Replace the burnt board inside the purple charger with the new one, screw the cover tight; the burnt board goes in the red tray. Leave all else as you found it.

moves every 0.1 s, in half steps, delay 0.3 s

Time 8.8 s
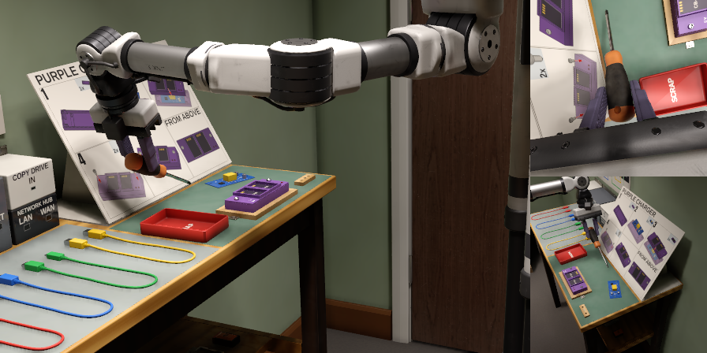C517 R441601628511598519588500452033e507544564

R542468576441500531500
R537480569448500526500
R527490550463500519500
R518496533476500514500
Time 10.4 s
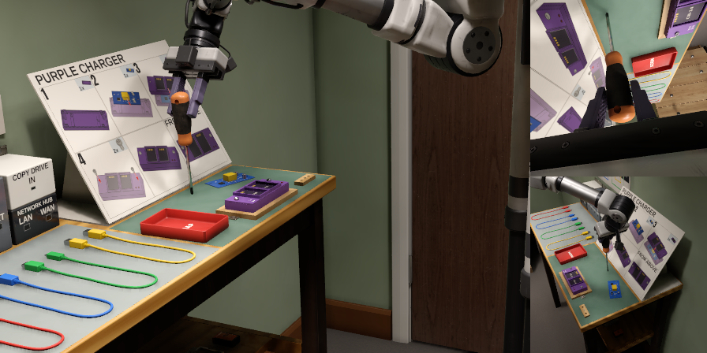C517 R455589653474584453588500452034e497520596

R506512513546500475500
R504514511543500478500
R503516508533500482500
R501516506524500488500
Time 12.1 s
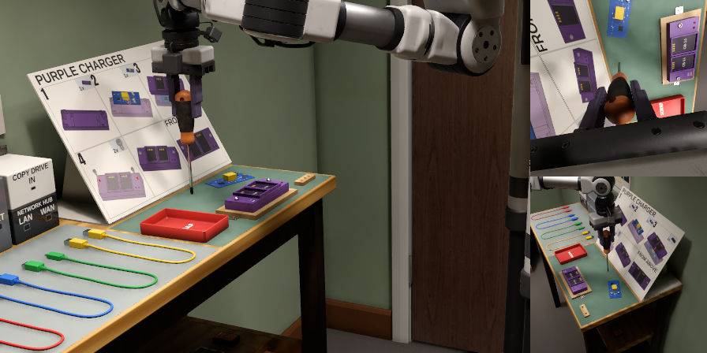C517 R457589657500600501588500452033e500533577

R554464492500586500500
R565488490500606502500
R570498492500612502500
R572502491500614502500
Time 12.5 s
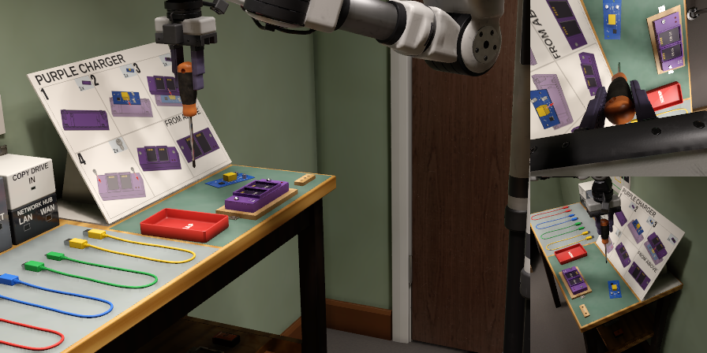C517 R464575656500600501564501423033e503529575

R570502492498614502500e515510473
R570502492500614502500e516504477
R570502492500612500500e511516480
R564502493500602500500e515504479
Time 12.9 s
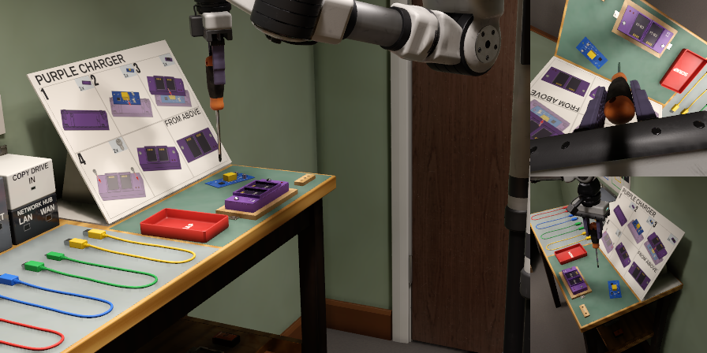C517 R477575655499600502498502400033e505533569

R552502493500586500500e515494483
R538500495500560500500e508500488
R524500498502538500500e501510496
R510500500500518500500
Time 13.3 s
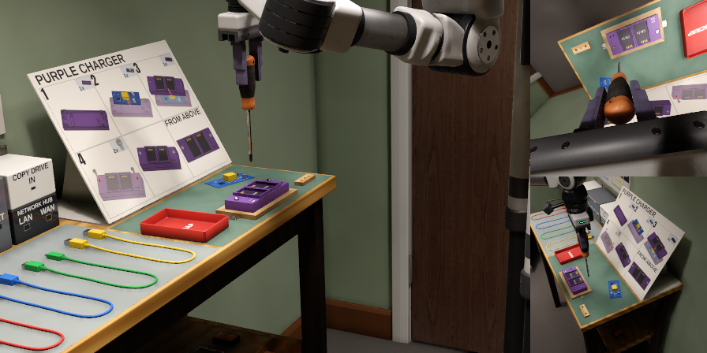C517 R490575653499600502430501429033e509534565

hold
hold
hold
R503518491
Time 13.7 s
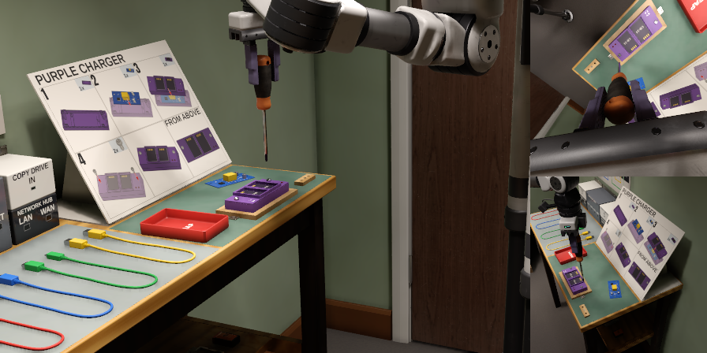C517 R494575652500600502415501448033e509535564

R505534485498500500500
R504536487
R501526494498500500500
R500522498
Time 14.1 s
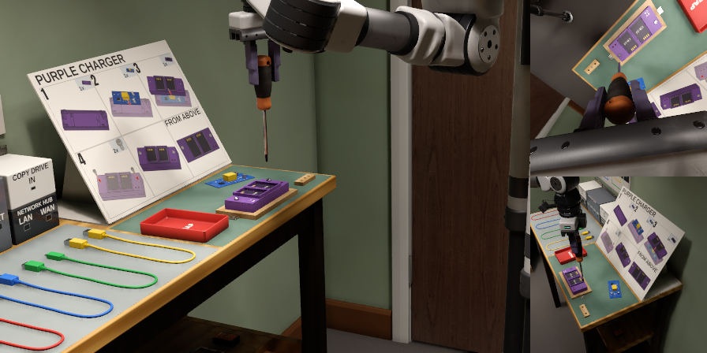C517 R495577651500600502415501448033e509537562

R500522500500492500500
R500514502500454500500
R503506504500412500500
R503506504500388498500
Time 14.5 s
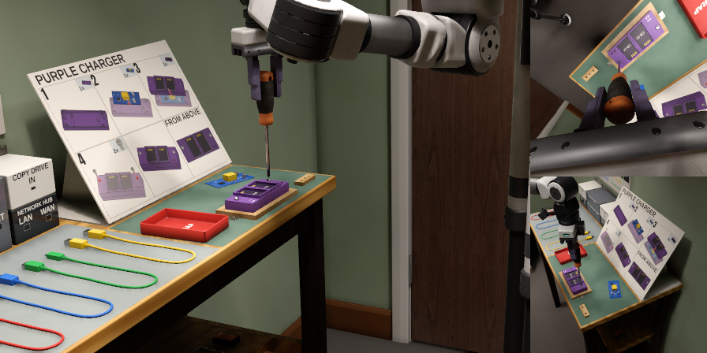C517 R495583650499600501415500448033e510539562

R501504504500382498500
R501504506500382498500
R501504506500382498500
R499504504500382500500e505474507
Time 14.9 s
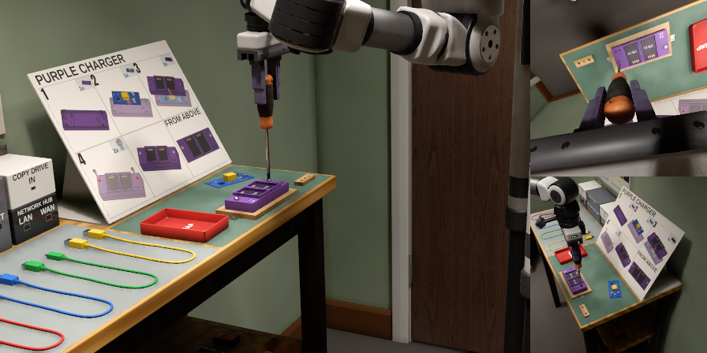C517 R495584651499600501461500408033e512532562

R499504504500382498500e501484508
R497504505500382498500e493504505
R496504503500382498500e497498505
R496504503500382498500e494508503
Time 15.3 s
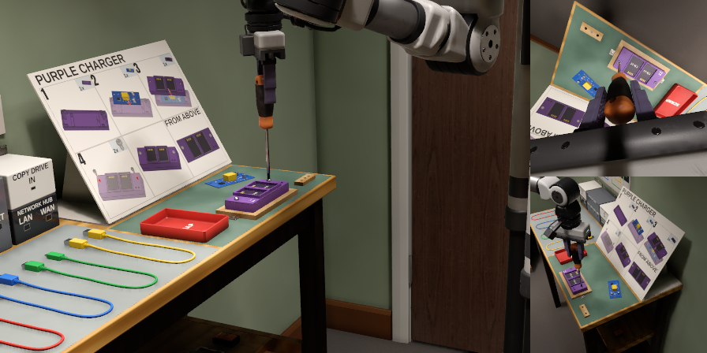C517 R496584652499600500542501409033e513525563

R496504501500382498500e498500502
R496504501500384498500e494510501
R496504499500384498500e500500500
R496504499500382498500e500502500
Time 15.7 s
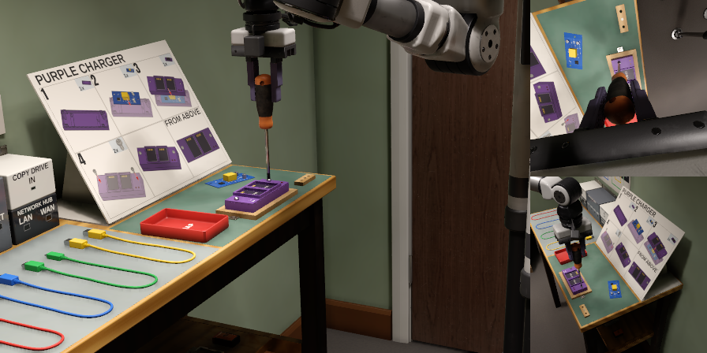C517 R495584652500600500596500471033e512525564

R496504499500382498500e502498498
R497504496500382498500e499506496
R497504496500382498500e501504496
R499504496500382500500e507496495
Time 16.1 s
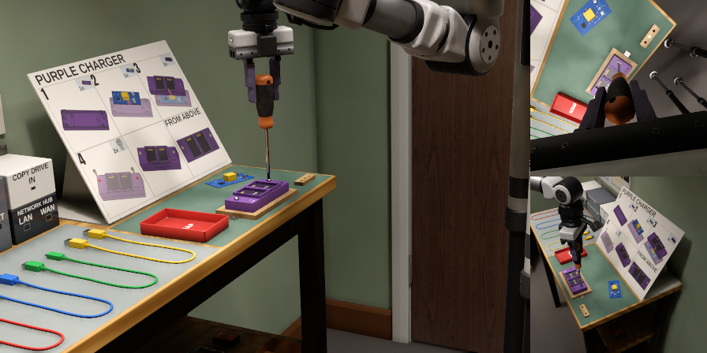C517 R494584652500600500586500551033e512525564

R499504496500382500500e505500495
R499504496500382500500e505500493
R499504496502382498500e503506493
R501504496502382498500e507500493
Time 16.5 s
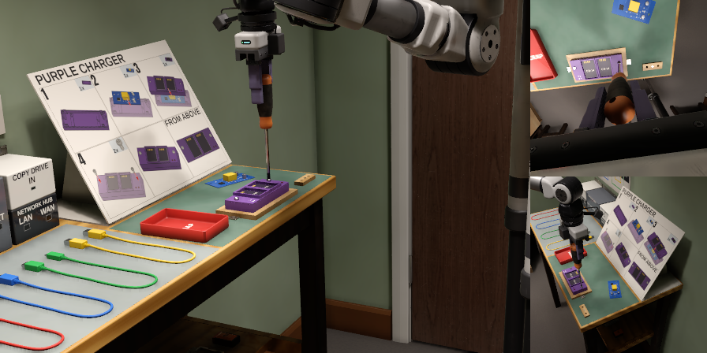C517 R493584651500600500519500598033e513525563

R504504497500390500500e501510494
R502504498500430500500
R500504500500472500500
hold
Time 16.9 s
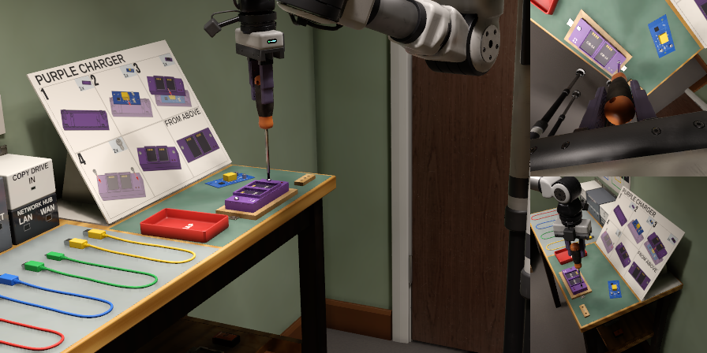C517 R493584650501600501440500580033e514525562

hold
R500492500500508500500
R500482500500522500500
R500484502500560500500
